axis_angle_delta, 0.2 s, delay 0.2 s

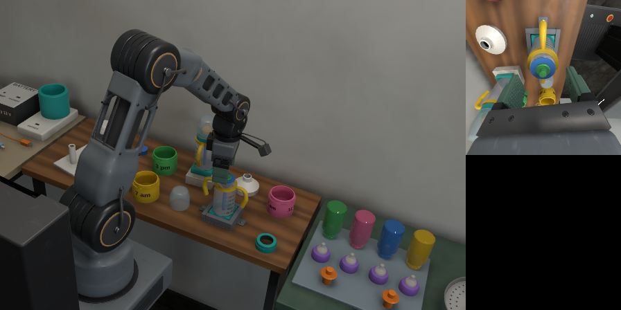R 459 -73 159, 0 0 -100, -96 -28 0, 74. Base. Camera -538 -544 980, 75 34 -58, 47 -88 9

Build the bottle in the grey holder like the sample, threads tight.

position: -0.8 7.3 1.5; rotation: -0.18 -0.04 0.98 0.5; gripper: 5.0
base: 0.0 0.0 0.0
